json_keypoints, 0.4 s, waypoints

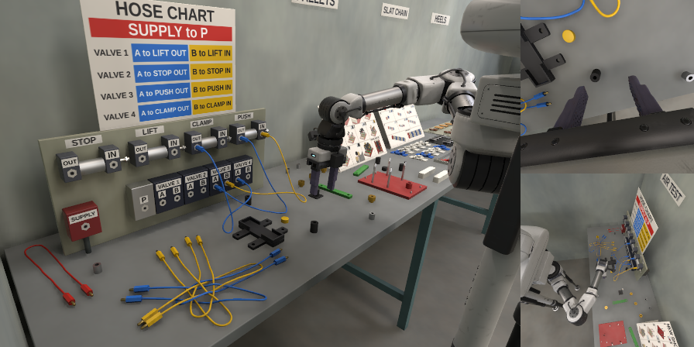R 588 91 126, 3 3 -100, 8 -100 -3, 60. Base. Camera -50 710 504, 79 -50 -36, -53 -85 2
{"arm": {"points": [584.5, 87.2, 245.7, 584.9, 131.4, 127.2, 591.4, 51.3, 124.6]}, "base": [0.0, 0.0, 0.000]}

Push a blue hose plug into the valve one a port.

{"arm": {"points": [590.6, 93.8, 249.3, 608.1, 131.0, 129.6, 573.1, 58.6, 129.0]}}
